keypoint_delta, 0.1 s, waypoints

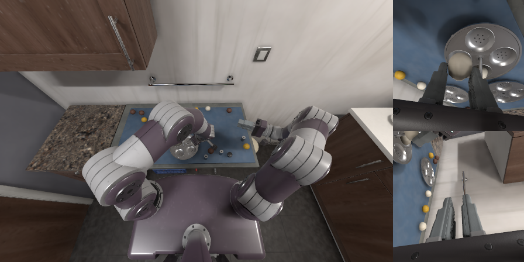R 238 581 420, -92 7 39, -7 -100 2, 16. L -3 690 380, -21 92 34, -77 6 -64, 35. Base. Head 0 57. Camera 1732, 0 84 54, 100 0 0

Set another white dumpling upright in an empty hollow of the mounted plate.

R500500500 L495532492479492484457496494 B500500500 E501500
